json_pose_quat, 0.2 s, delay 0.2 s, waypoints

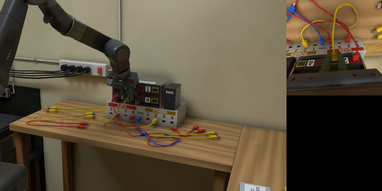R 559 -361 116, 43 -7 -90, 16 99 0, 16. Camera -706 -683 494, 94 19 -27, 20 -98 2
{"arm": {"position": [0.559, -0.361, 0.116], "rotation": [0.221, 0.078, 0.972, -0.019], "gripper": 0.016}}

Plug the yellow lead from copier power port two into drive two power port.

{"arm": {"position": [0.566, -0.363, 0.116], "rotation": [0.218, 0.084, 0.972, -0.019], "gripper": 0.000}}
